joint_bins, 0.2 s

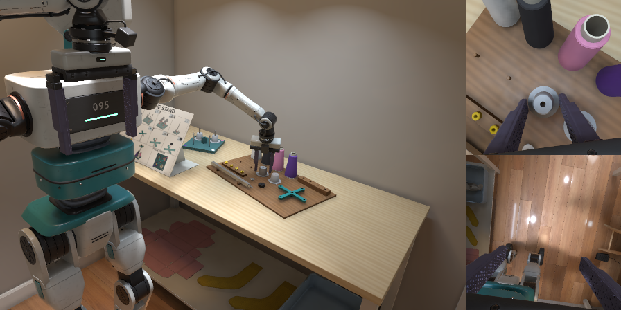R joints 151 28 -122 87 -39 97 -133, 410 -162 458, 0 0 -100, 0 -100 0, 128. L joints 51 96 -82 76 -94 63 -76, 246 728 40, -12 22 -97, 88 48 0, 54. Torso joints 399. Base. Camera 985 -501 701, -55 74 -39, 78 62 6

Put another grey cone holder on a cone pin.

128 128 128 128 128 128 128 255 128 127 128 127 128 127 128 28 128 128 128 128
